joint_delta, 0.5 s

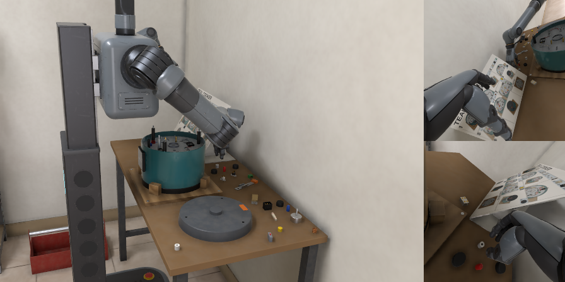R joints 46 14 -67 82 58 -51 -19, 480 161 66, 0 -1 -100, 8 100 -1, 23, tips 17 27 124, 25 67 125, 6 66 125, -13 40 67. L joints -38 58 56 123 104 -87 -38, 331 491 333, 0 0 -100, -76 65 0, 96, tips 17 13 122, 29 -106 123, 6 -107 125, -18 -107 121. Torso joints 682. Base. Camera -178 -1300 682, 37 87 -33, 93 -37 5

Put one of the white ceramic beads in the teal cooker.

R498487495482495511496501t500500500i500500500m500500500r500500499 L500500500499500500500500 B500500500
